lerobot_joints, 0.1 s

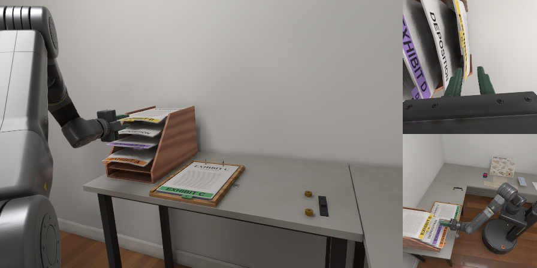R joints -60 57 61 64 -50 37, 597 573 1038, 96 29 0, 0 1 100, 27. Torso joints 447. Base. Camera 36 -339 1209, 72 66 -23, 66 -75 -6
{"j1.pos": -60.3, "j2.pos": 56.8, "j3.pos": 61.1, "j4.pos": 63.9, "j5.pos": -50.1, "j6.pos": 37.3, "grip.pos": 24, "t1.pos": 447.1, "forward.pos": 0.0, "left.pos": 0.0, "turn_left.pos": 0.0}

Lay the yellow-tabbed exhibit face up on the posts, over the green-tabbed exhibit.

{"j1.pos": -59.8, "j2.pos": 60.9, "j3.pos": 53.1, "j4.pos": 66.5, "j5.pos": -47.8, "j6.pos": 32.9, "grip.pos": 24, "t1.pos": 447.1, "forward.pos": 0.0, "left.pos": 0.0, "turn_left.pos": 0.0}
